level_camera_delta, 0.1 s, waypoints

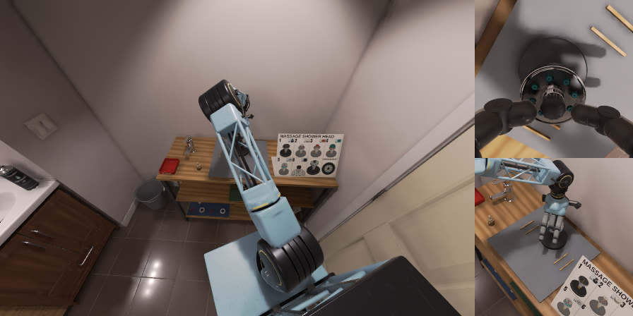R 25 749 907, 0 100 -1, 49 -1 -87, 35, tips 0 -30 157, 30 116 164, 0 28 160, -30 116 164. Camera 908, 0 73 68, 100 0 0

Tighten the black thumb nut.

R501502502500437501503t500498501i500508493m500501501r500508494
